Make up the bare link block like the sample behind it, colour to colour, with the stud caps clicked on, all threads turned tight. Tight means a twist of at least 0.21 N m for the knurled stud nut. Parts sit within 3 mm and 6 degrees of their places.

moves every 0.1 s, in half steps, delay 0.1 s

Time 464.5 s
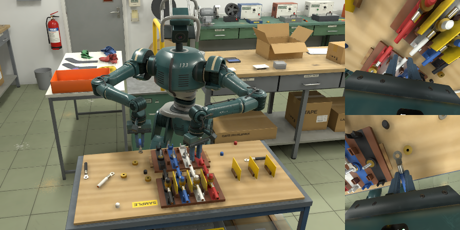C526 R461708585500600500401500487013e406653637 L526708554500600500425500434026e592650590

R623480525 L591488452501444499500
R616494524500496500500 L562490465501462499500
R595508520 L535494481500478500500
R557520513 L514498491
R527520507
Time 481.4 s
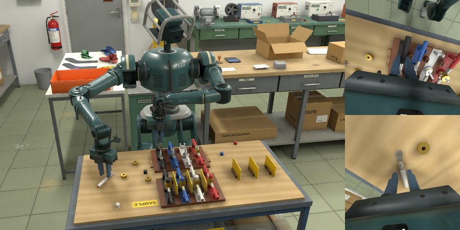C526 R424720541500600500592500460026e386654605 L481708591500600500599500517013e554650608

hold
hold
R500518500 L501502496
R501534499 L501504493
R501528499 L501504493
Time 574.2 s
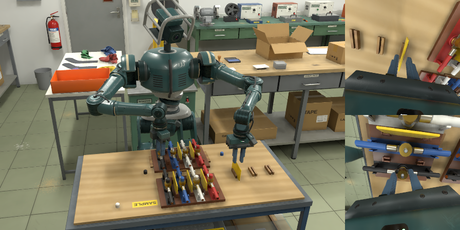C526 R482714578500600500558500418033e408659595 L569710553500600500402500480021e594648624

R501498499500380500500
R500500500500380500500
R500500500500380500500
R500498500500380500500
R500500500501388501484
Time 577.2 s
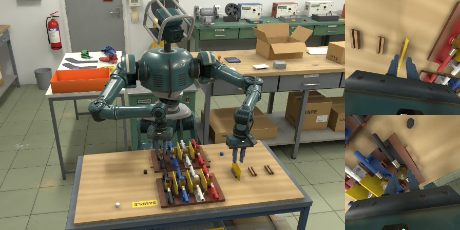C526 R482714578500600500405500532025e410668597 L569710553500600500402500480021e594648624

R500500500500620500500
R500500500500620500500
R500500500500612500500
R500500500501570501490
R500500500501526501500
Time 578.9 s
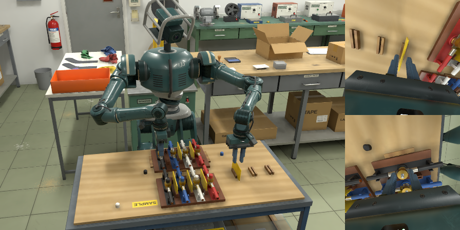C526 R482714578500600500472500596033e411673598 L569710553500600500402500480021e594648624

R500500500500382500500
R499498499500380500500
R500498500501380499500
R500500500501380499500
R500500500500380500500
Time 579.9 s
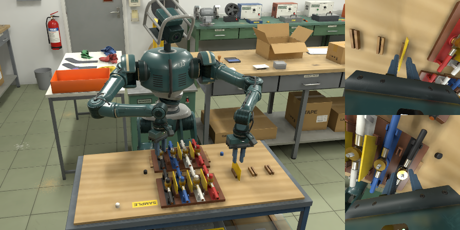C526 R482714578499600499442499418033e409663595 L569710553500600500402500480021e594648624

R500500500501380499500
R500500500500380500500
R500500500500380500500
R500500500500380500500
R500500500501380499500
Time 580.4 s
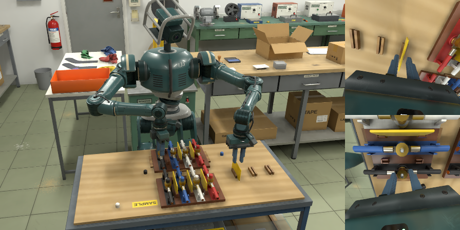C526 R482714578500600500548500412033e409660595 L569710553500600500402500480021e594648624

R500498500501380499500
R500498500500382500500
R501500501500382500500
R501500501500380500500
R500500500500380500500
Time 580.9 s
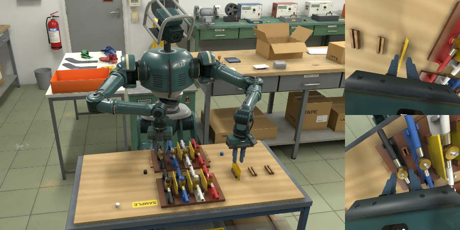C526 R482714578500600500600500505033e409657594 L569710553500600500402500480021e594648624

R500500500500406500484
R500500500500454500500
hold
hold
R500500500500528500500
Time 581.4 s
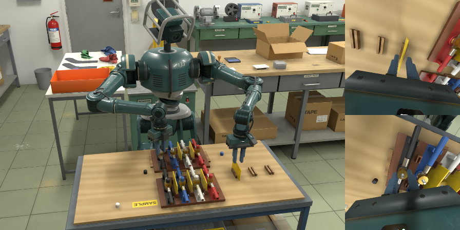C526 R482714578500600500576500565025e409655594 L569710553500600500402500480021e594648624

R500500500500576500500
R500500500500608500500
R500500500500618500500
R500500500500618500500
R500500500500620500500e499506501
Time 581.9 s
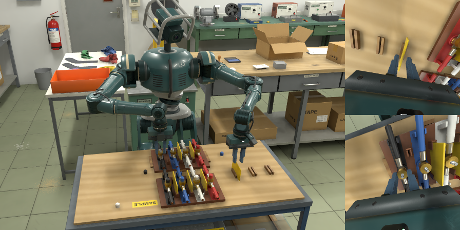C526 R482714578500600500600500501025e409657594 L569710553500600500402500480021e594648624

R500500500500622500500
R500500500500620500500
R500500500500620500500
R500500500500620500500
R500500500500620500500
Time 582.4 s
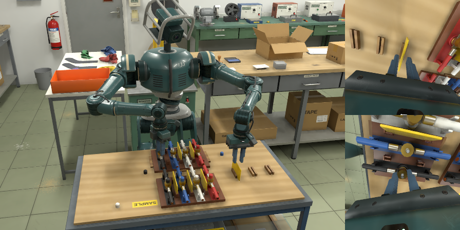C526 R482714578501600500544499410025e408660595 L569710553500600500402500480021e594648624

R500500500501620501500
R500500500501622501500
R500500500499620501500
R500500500499620501500
R500500500500620500500
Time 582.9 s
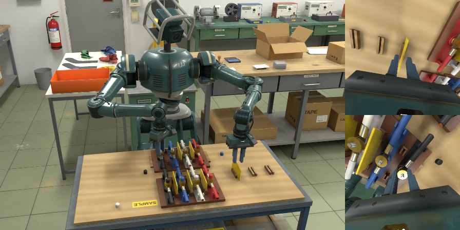C526 R482714578500600500438500421025e409663595 L569710553500600500402500480021e594648624

R500500500500620500500
R500500500500622500500
R500500500499620501500e503510503
R500500500499620501500
R500500500500620500500
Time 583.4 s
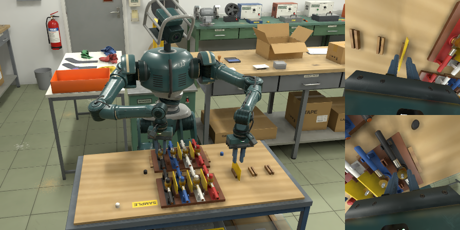C526 R482714578500600500402500522025e410668596 L569710553500600500402500480021e594648624

R500500500500620500500
R500500500500620500500
R500500500500620500500
R500500500500594500500
R500500500500546500500
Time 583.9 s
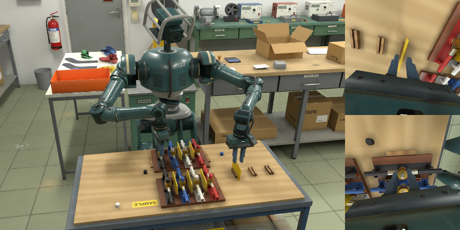C526 R482714578500600500486500599025e411673598 L569710553500600500402500480021e594648624

hold
hold
R500500500500500500510 L496506501501504499500
R500500500500492500508 L494512503501508499500
R500500500500450500500 L496524501500506500500
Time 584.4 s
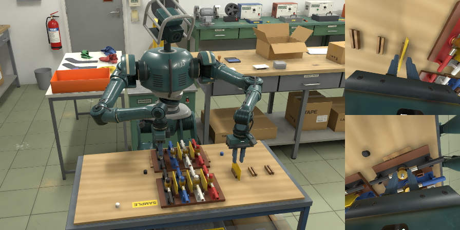C526 R482714578500600500498500600028e411674598 L569710553500600500402500481021e594648624

R500500500500406500500 L499530499
R500500500500384500500 L500524500
R500500500500380500500 L499512501500500500479
R500500500500380500500
R500500500500382500500 L500500500
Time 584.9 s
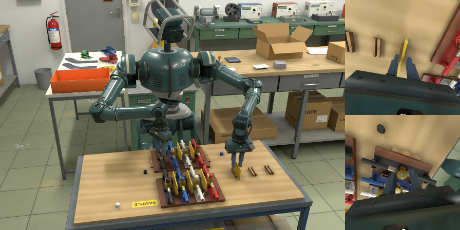C526 R482714578500600500426500567033e410670597 L569716554500600500401500484019e593651624

R500500500500380500500
R500498500501380499500
R500498500500380500500
R500500500500380500500
R500500500500380500500
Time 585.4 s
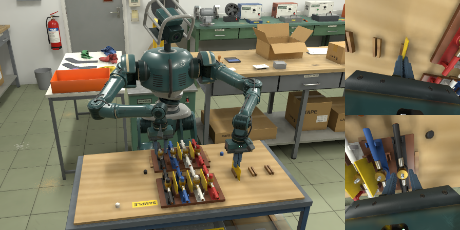C526 R482714578500600500407499463033e409665596 L569716554500600500401500484003e593651624

R499500499500382500500
R500500500501380499500
R500500500501388499484
R500500500500430500500
R500500500500474500500
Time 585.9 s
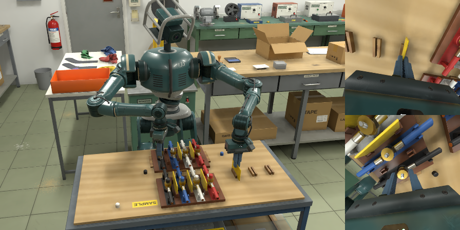C526 R482714578500600500491500400030e409661595 L569716554500600500401500483003e593651624

hold
R500500500500508500500
R500500500500550500500
R500500500500596500500
R500500500500616500500
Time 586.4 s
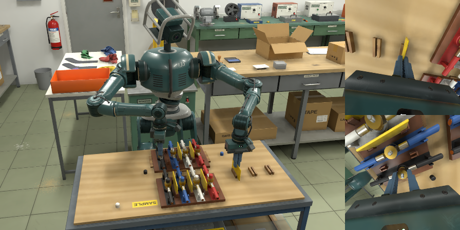C526 R482714578500600500488500401025e409661595 L569716554500600500401500484003e593651624

R500500500499620501500
R500500500499620501490
R500500500500620500500
R500500500500620500500
R500500500500620500500
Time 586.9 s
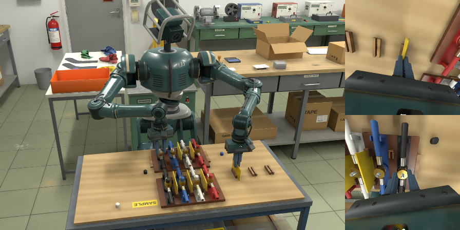C526 R482714578500600500406500467025e409665596 L569716554500600500401500484003e593651624

R500500500500620500500
R500500500500620500500e503510503
R500500500500620500500
R500500500500612500500
R500500500501572501500
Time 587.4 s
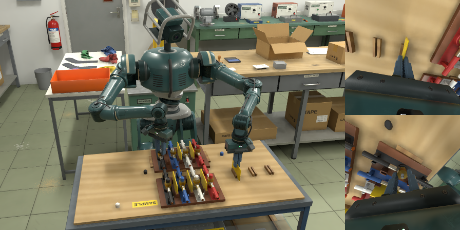C526 R482714578500600500429500570025e410669597 L569716554500600500401500483003e593651624

R500500500501528501500
hold
hold
R500500500500502500510
R500500500500502500507
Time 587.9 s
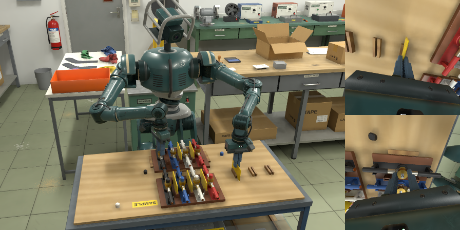C526 R482714578500600501454499589026e411671597 L569716554500600500401500483003e593651624

hold
hold
R499496499 L500496500
R489482494 L500476500
R473466485 L496454501
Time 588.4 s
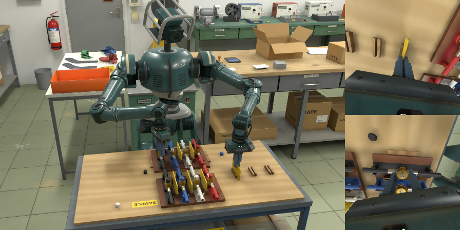C526 R482714578500600501455499589033e411671597 L569716554500600500401500484003e593651624

R442464465499502499500 L469446509
R410472446500504500496 L438450521e499474499
R393482438500504500500 L407454529e490472490
R393488438500504500500 L389458537e480478483
R399492441500504500500 L382460541501500501500e471478481
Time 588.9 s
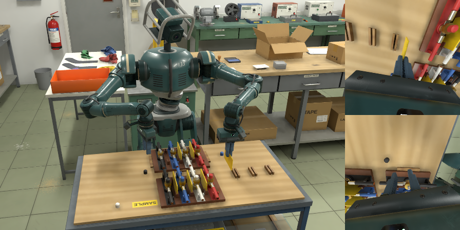C526 R464706567500600500457500590029e398665600 L556703557500600500401500483003e593644623

R409492447499504501500 L380460540
R432496461499504501500 L380466540
R460496475 L379470538
R480500489 L378484543
L376496541501500501500
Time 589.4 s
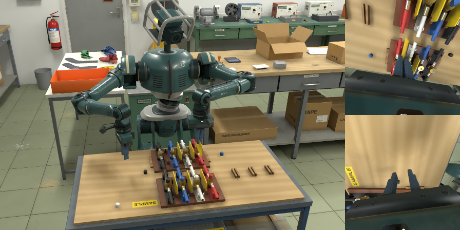C526 R443704555500600500460500592029e389662605 L524693568500600500401500483003e582640616

R500500500 L379506541e425496471
L389516537
L418532527
L449548518
L476548507
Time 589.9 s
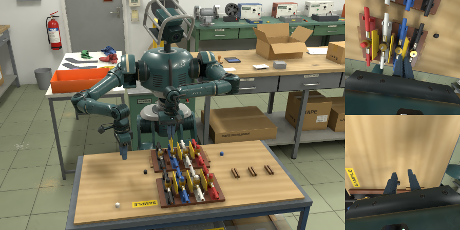C526 R442704555500600500460500592029e388662605 L494697578501600500401501483003e562640609

L493542502
L500524500
hold
hold
L500504500
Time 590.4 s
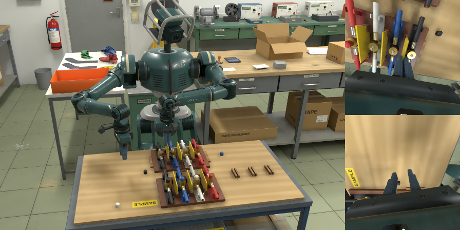C526 R442704555500600500460500592029e388662605 L491705579500600500401500483003e560645608

L500510500
L500520500
L500528500
L500532500
L500528500
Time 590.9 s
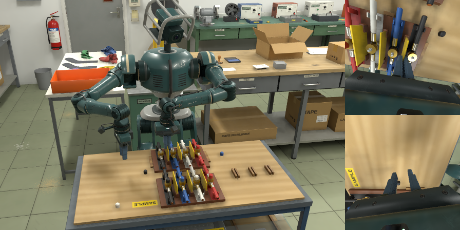C526 R442704555500600500460500592029e388662605 L491711579500600500401500483003e559649608

L500518500
hold
hold
hold
L500502500500500500511
hold
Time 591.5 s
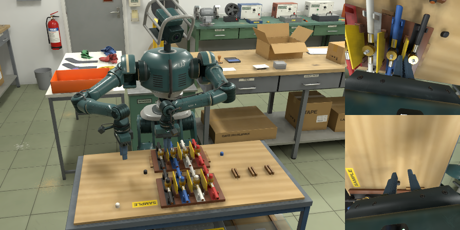C526 R442704555500600500460500592029e388662605 L491713579500600500401500483003e559650608

hold
hold
R503500506 L501486499
R509500517 L501466499e501474499
R516500532 L515440493
